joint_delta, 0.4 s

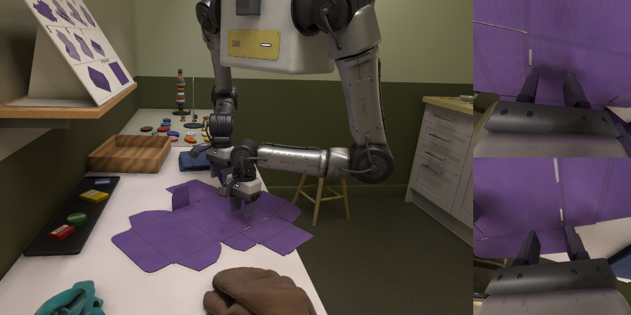R joints -31 27 -45 130 -4 -90 44, 86 -125 81, -1 3 -100, 11 -99 -3, 47. L joints -20 14 -51 114 -7 -91 59, 127 39 37, 0 0 -100, 12 -99 0, 44. Torso joints 492. Base. Camera 703 710 507, -60 -73 -33, -78 62 4

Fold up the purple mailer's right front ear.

R561416474372470519493544 L507576572546581505460456 T499 B500500500
